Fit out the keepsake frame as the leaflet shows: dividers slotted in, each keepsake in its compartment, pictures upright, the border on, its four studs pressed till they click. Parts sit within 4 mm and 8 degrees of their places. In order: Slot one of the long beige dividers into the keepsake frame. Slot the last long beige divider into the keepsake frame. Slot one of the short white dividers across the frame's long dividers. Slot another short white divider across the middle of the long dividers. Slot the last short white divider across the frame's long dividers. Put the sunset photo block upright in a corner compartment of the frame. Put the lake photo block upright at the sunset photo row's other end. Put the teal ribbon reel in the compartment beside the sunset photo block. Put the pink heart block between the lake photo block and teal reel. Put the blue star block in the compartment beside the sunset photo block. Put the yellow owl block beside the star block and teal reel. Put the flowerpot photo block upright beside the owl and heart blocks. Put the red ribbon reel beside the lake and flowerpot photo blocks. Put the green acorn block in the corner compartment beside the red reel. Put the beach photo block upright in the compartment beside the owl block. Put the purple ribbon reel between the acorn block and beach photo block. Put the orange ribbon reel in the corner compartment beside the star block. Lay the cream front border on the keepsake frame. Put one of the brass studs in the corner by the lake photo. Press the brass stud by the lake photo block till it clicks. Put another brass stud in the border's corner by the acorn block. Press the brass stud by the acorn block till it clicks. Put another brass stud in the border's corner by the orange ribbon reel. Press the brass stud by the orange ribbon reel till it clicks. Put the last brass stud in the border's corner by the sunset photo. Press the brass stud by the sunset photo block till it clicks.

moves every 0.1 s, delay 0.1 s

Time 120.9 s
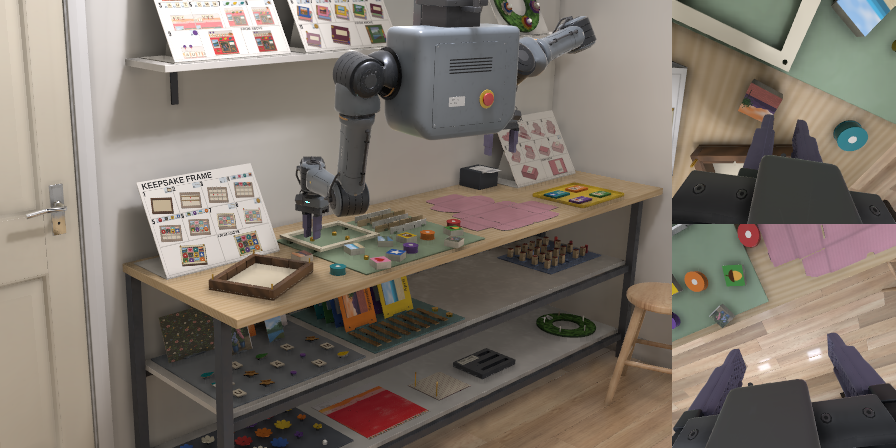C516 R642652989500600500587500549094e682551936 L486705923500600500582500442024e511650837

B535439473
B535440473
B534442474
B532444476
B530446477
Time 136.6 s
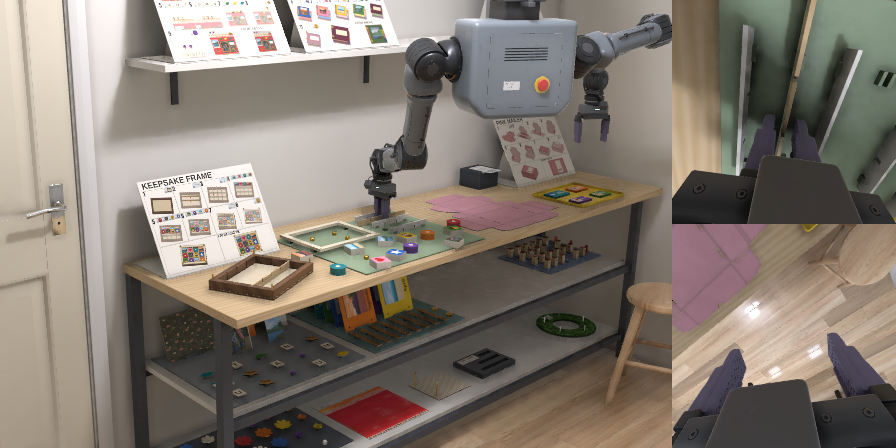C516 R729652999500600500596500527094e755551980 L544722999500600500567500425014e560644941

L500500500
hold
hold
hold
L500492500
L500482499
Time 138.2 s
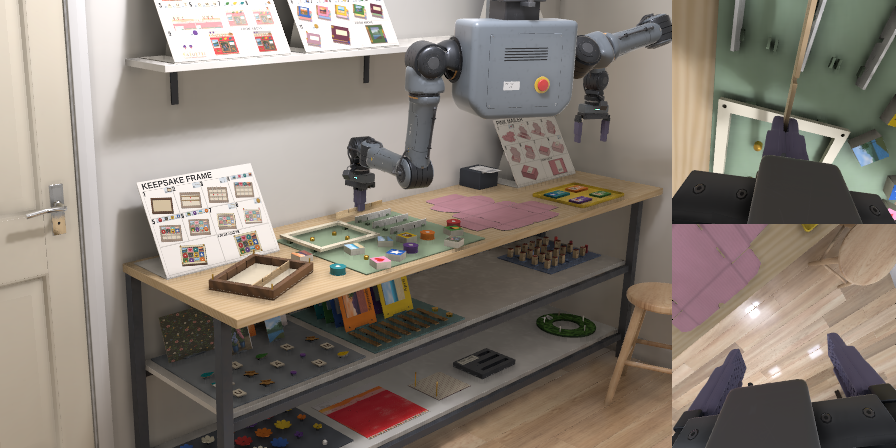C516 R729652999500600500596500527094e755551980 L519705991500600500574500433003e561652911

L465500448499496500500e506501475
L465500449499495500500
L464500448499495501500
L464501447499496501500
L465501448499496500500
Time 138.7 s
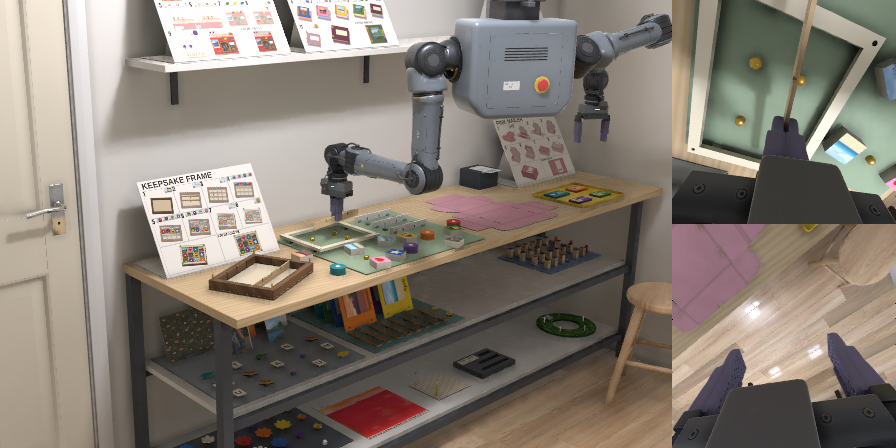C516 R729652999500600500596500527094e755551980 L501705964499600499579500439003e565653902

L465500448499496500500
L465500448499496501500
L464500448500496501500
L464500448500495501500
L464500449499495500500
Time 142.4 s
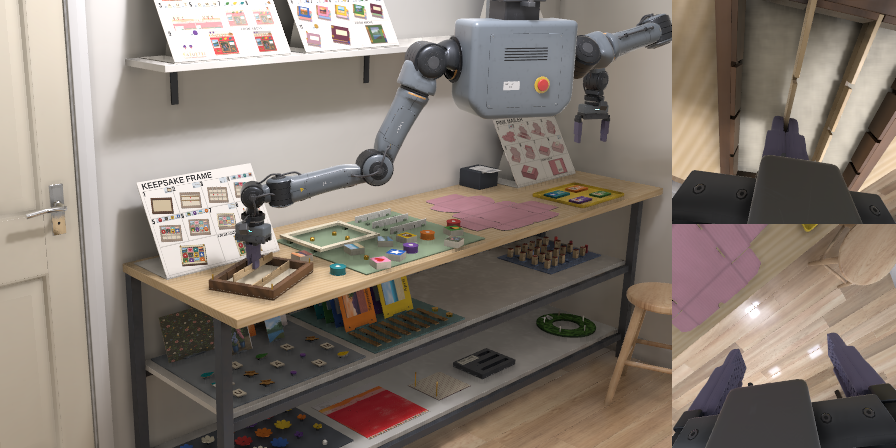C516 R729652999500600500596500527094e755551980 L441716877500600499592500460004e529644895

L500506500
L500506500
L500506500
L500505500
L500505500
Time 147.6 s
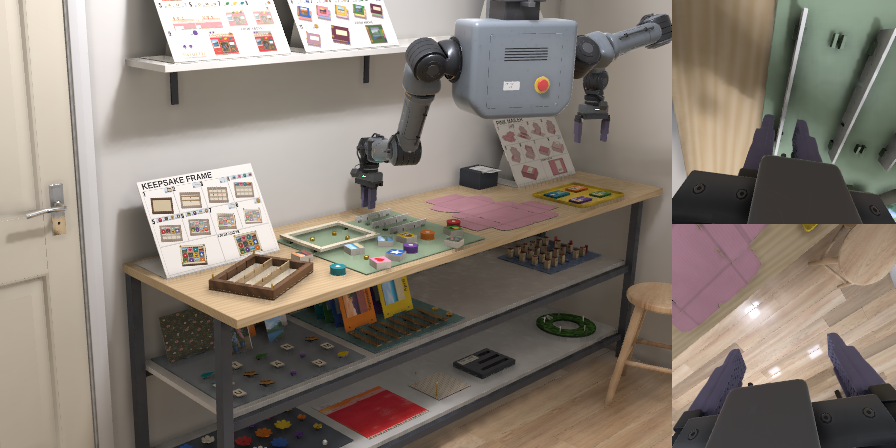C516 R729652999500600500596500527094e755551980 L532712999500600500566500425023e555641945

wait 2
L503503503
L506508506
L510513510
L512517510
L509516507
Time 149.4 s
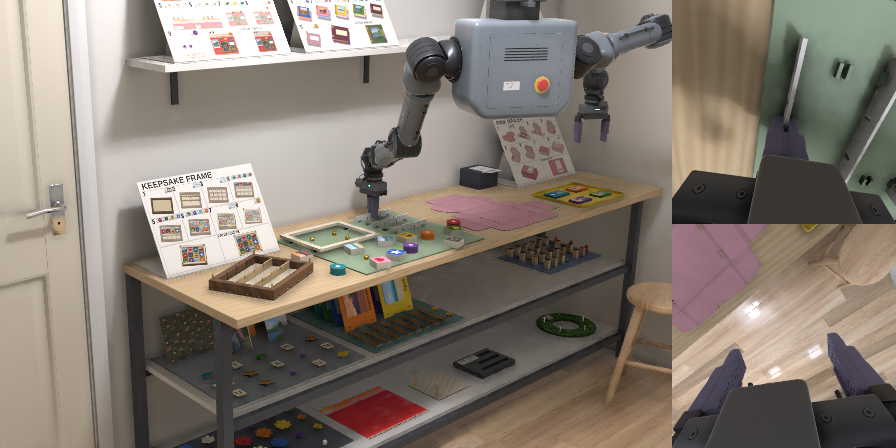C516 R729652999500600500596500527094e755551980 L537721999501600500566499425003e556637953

L498470496500498500500
L495464491500496500500
L488472479500492500500
L481484465499487500500
L474494452499482500500
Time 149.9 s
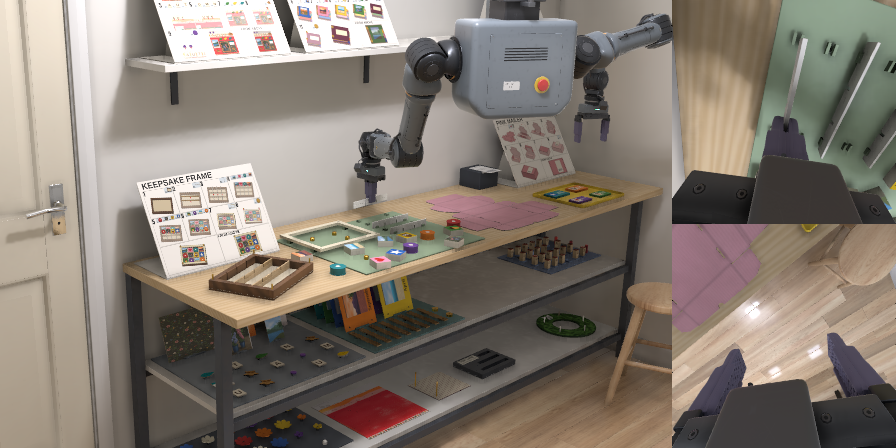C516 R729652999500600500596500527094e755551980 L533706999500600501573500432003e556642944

L470499446499479500500
L469501443499478500500
L469501443499478500500
L469501444499479500500
L469501444499479501500
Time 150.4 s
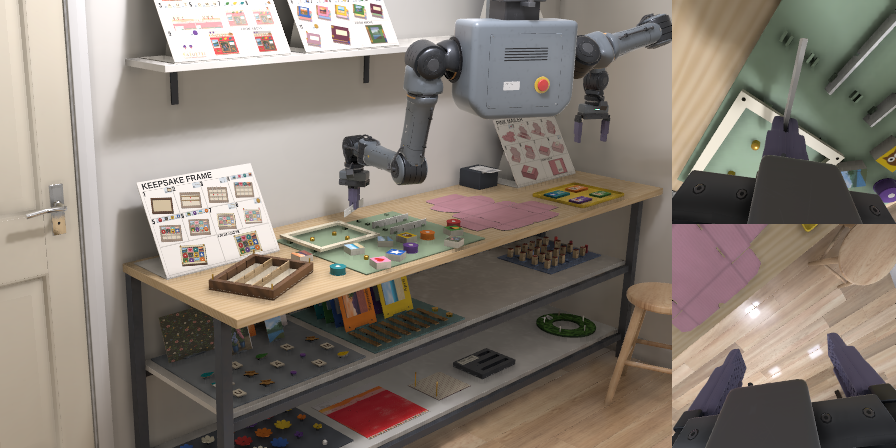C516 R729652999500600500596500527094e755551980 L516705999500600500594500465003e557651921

L469501444499478501500e500503469
L469501444499478500500
L469500445499479500500
L469501444499479500500
L469501443499478500500
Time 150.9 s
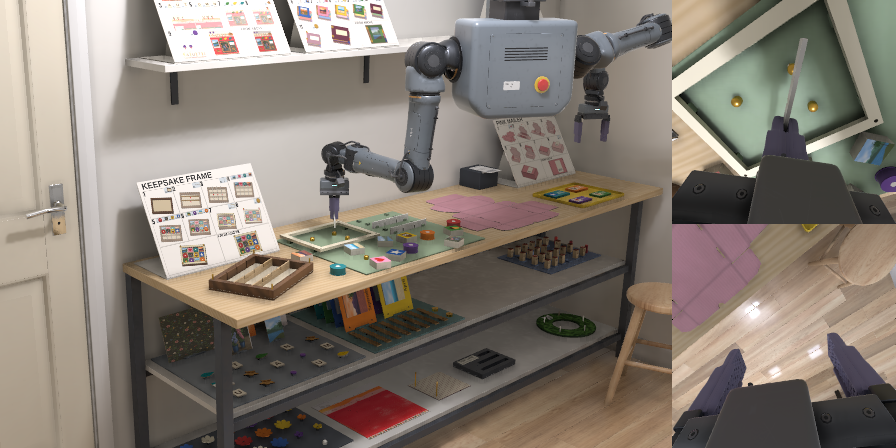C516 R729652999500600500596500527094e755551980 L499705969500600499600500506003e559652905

L469500444499478500500
L469500444499479500500
L469500445499479500500
L470500445499478500500
L470500445499478500500
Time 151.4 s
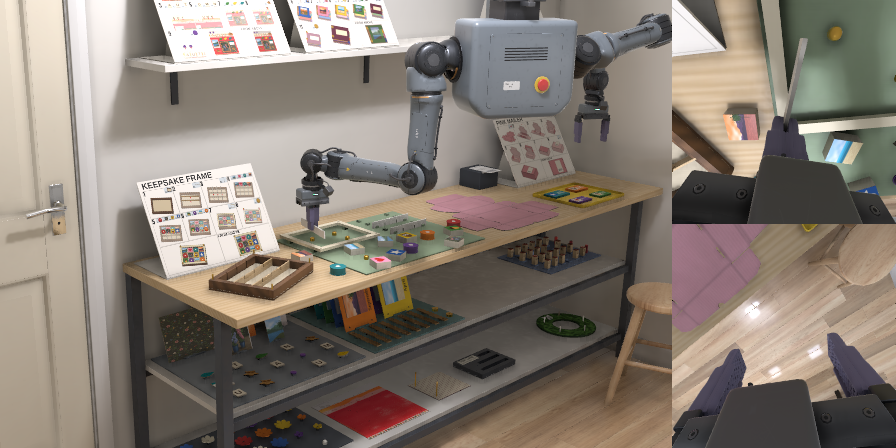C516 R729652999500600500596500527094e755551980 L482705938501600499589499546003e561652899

L469501444499479500500
L469500445499479500500
L469500445499478500500
L469500445499478500500
L471499448499480500500
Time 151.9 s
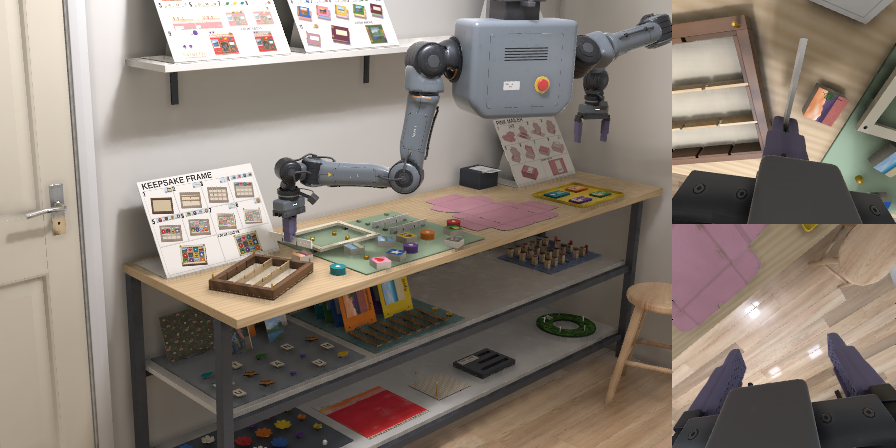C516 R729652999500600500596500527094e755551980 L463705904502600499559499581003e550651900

L473500453500482500500
L481505466500487500500
L489509479499492500500
L495511491499496500500
L498510498
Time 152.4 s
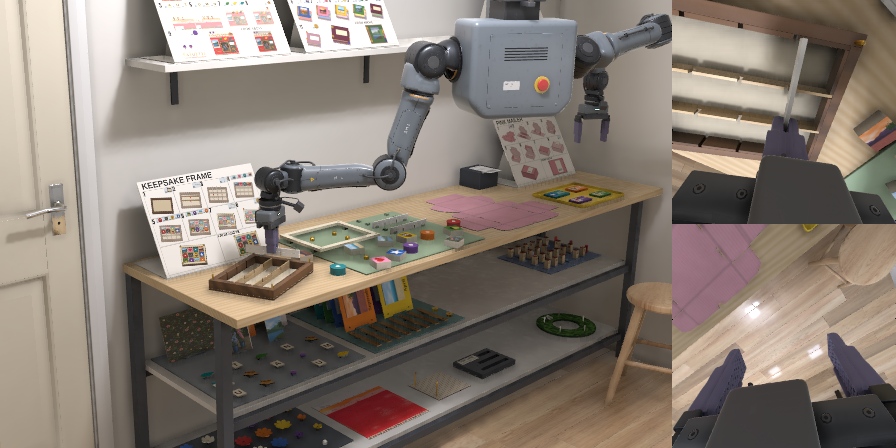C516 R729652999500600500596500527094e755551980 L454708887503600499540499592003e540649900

L500506500
hold
hold
hold
L500501501
L500503500
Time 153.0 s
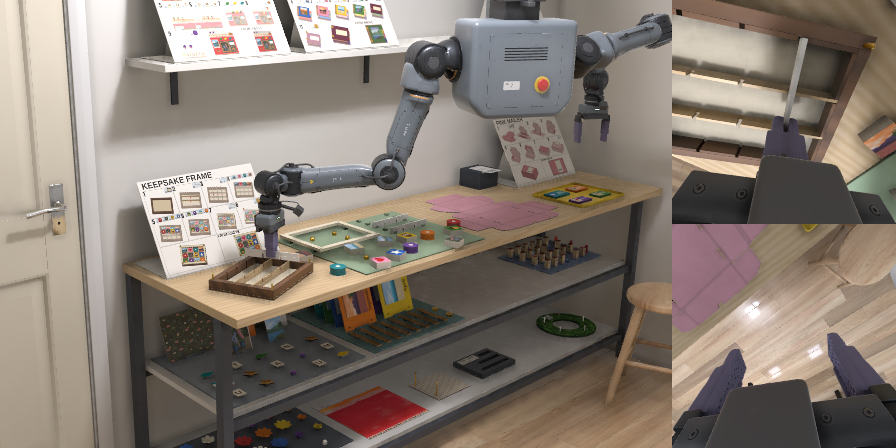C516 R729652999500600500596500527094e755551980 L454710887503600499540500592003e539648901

L500505500
L500506500499500500500
L500506500
L500505500
L500505500
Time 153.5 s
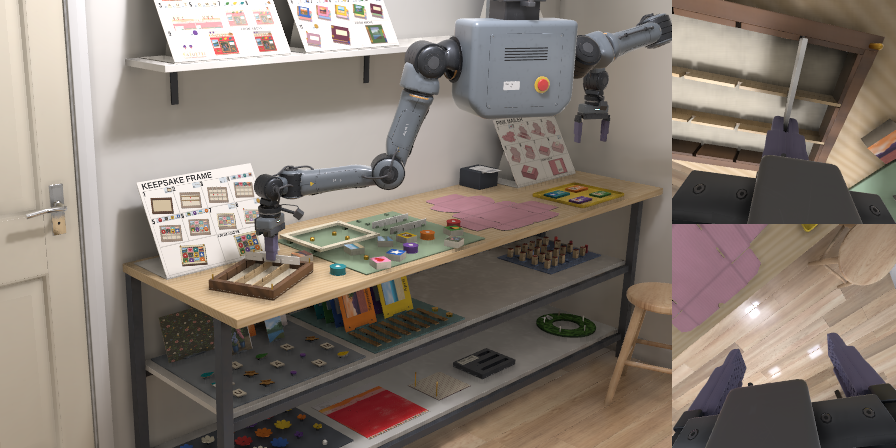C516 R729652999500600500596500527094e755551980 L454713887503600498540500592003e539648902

L500505500
L499504500
L498503501
L498502501
L499503500501500501500
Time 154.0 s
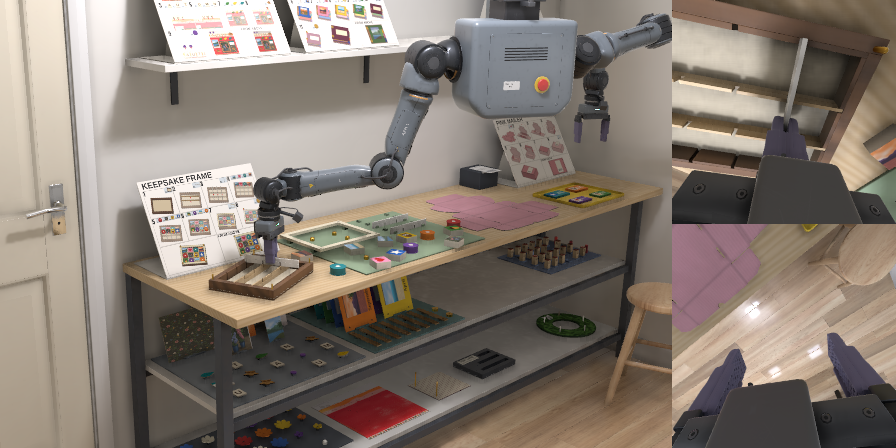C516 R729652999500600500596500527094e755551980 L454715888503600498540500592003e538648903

L499504500501500502500
L500504500501500503500
L500505500
L500505500
L500505500
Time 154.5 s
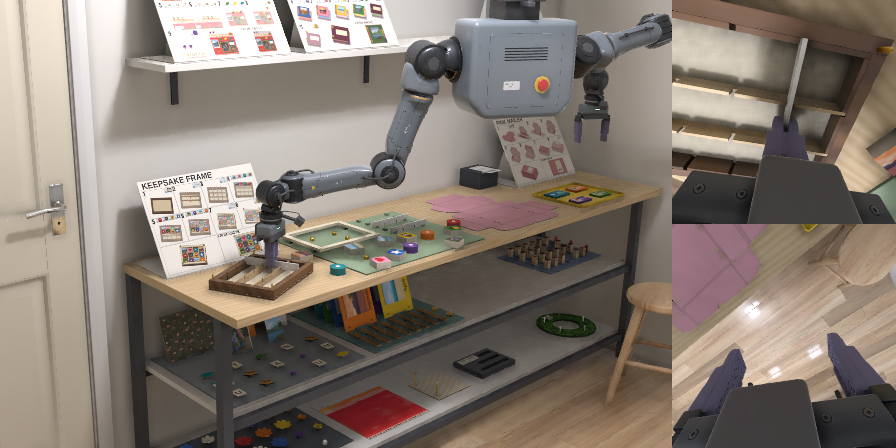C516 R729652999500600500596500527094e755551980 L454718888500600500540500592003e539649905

L500505500
L500506500
L500506500
L500504500
L500503500500500500512
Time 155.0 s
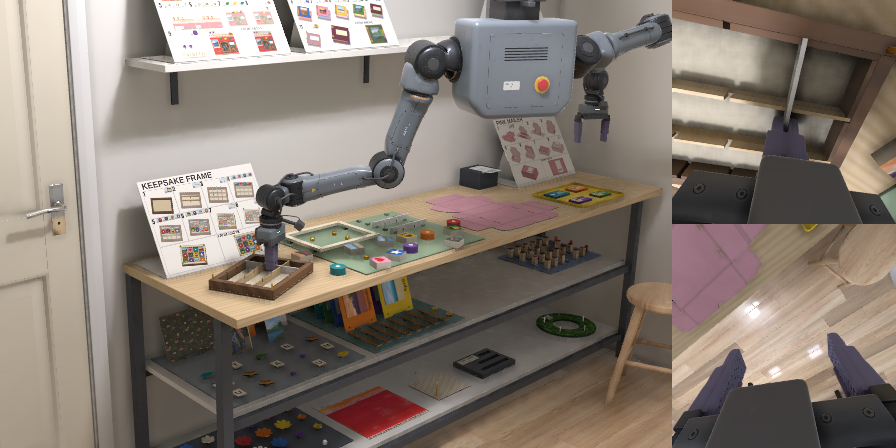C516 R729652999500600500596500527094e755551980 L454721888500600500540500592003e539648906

L500502500
hold
L500501500
hold
hold
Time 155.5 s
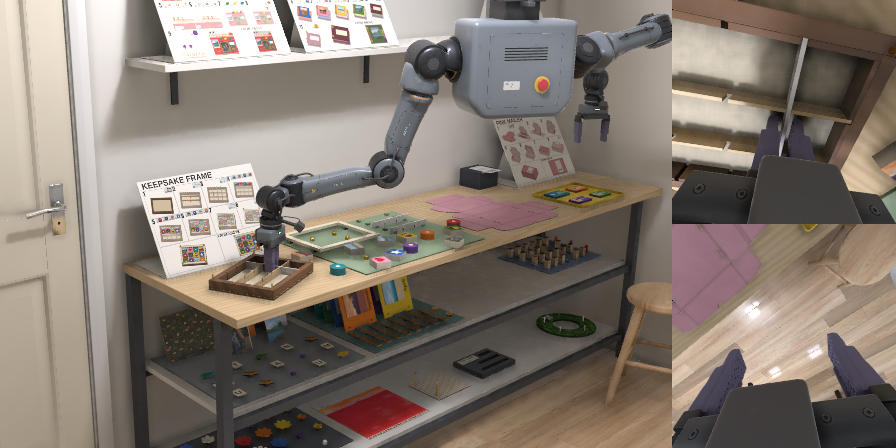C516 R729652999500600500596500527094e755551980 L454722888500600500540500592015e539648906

hold
hold
L500491500
L500481500500500500509
L501470502500501500500
L504464506500502500500
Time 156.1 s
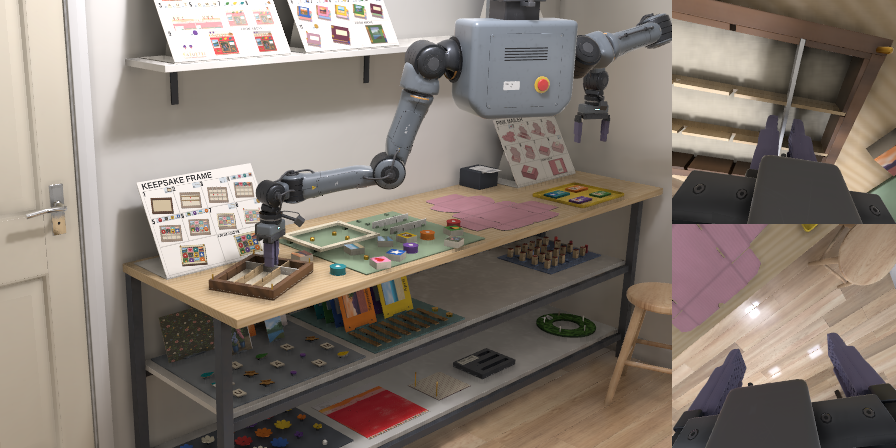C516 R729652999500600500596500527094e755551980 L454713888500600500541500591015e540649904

L513472517500507500500
L522485529500513500500
L531495542500519499500
L536500550501523499500e532505498
L538501553501524500500
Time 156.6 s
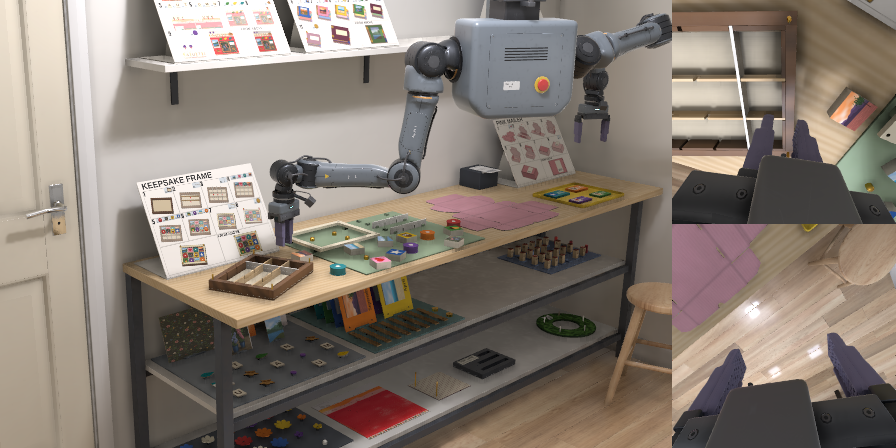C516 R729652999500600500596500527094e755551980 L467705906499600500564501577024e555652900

L539501553500524500500
L539500553500524499500
L538500553500524499500
L538500553501524500500
L538501553501524500500
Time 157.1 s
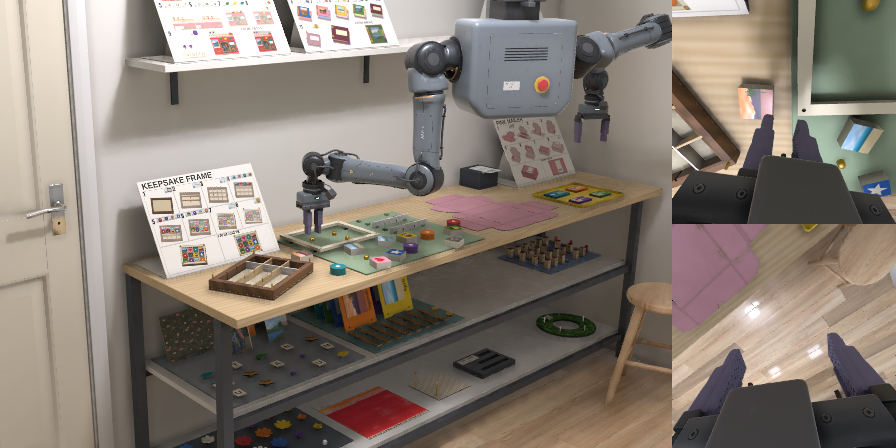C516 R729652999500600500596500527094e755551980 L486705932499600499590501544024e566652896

L538501554500524499500
L537500553500523500500
L538500553501524500500
L539500553501524499500
L538500554500524499500
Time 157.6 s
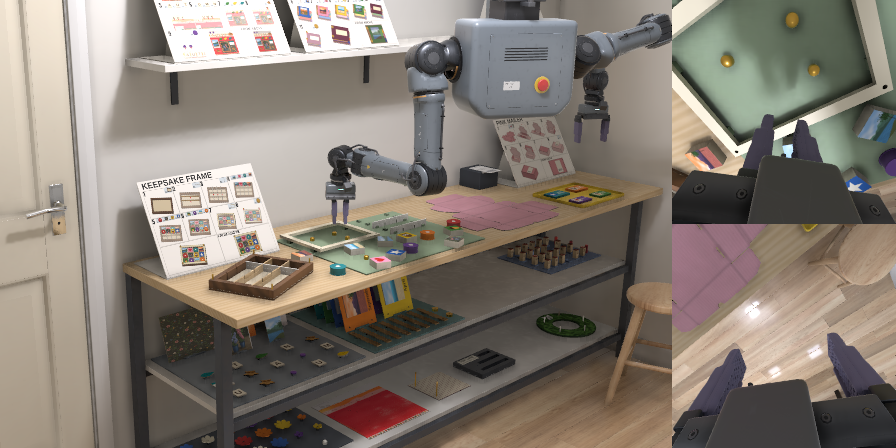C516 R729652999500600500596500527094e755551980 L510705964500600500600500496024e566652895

L537500554500524500500
L537500554501524500500
L537500554501524500500
L537499554501524499500
L537499553500524499500
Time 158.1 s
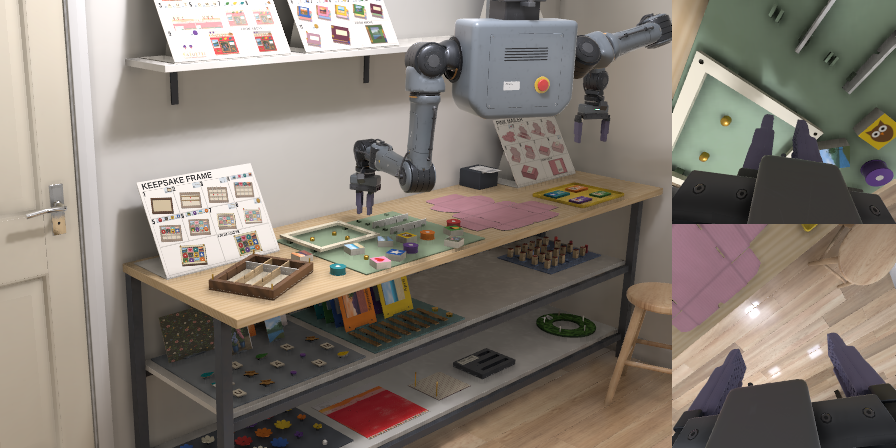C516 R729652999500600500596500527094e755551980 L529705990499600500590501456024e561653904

L536500551500523500500
L532502546501520500500
L524508534501515500500
L515514521501509500500
L506515509500504499500
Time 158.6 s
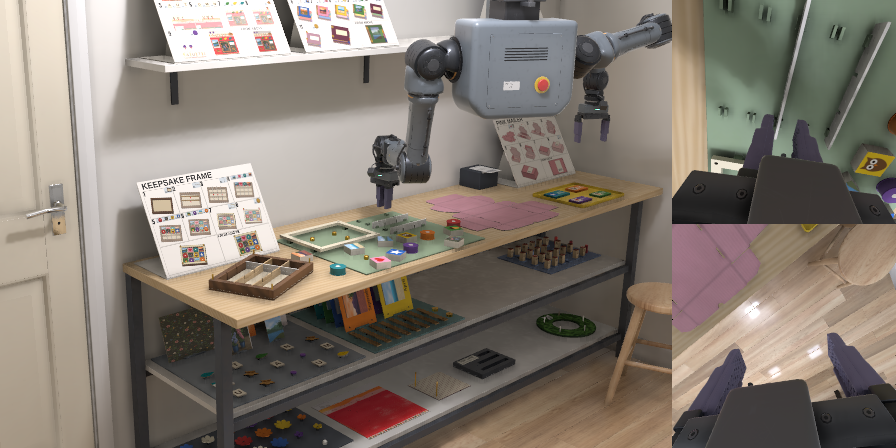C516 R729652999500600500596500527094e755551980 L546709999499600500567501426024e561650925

L501512502
L499507500
hold
hold
hold
L502502502
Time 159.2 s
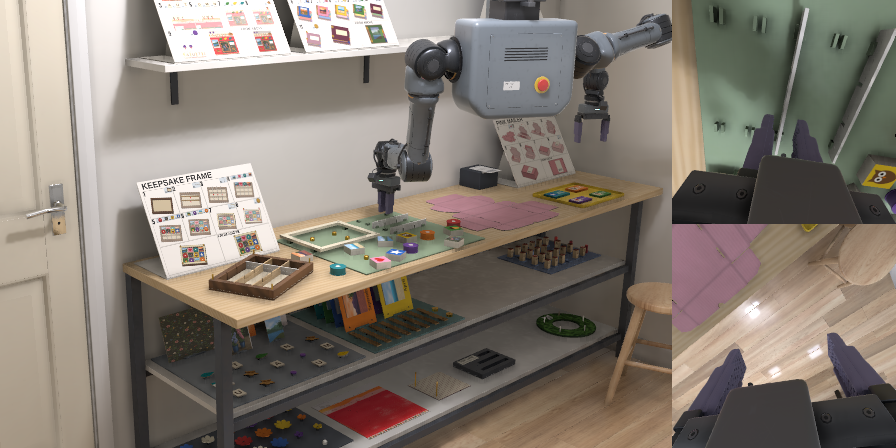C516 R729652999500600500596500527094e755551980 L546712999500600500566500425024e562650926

L505505504
L509509508
L511511510
L508513508
L504513504
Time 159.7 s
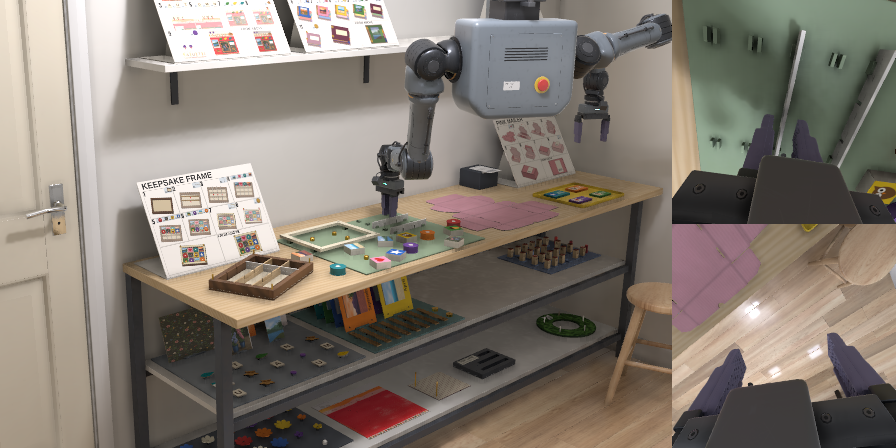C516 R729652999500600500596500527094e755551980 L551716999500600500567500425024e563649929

L502511502
L501509500501500501476
L500506500
L500504499500500500500
hold
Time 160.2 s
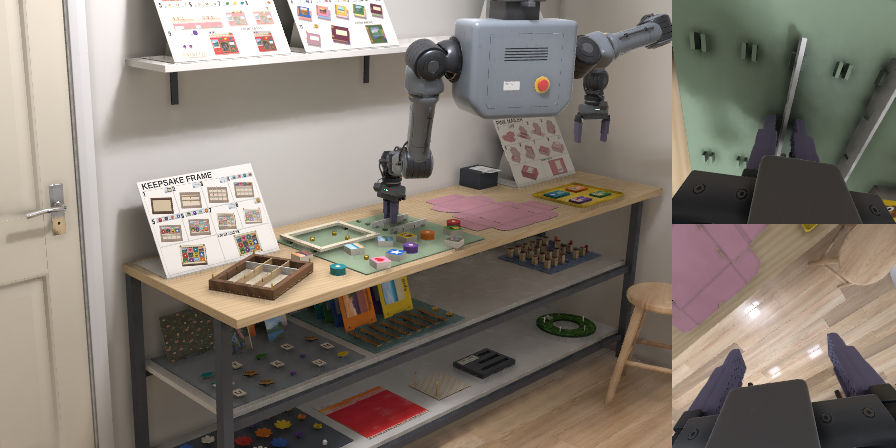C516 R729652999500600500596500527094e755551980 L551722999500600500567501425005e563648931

hold
hold
L500493500
L500483500
L498471497500499500500
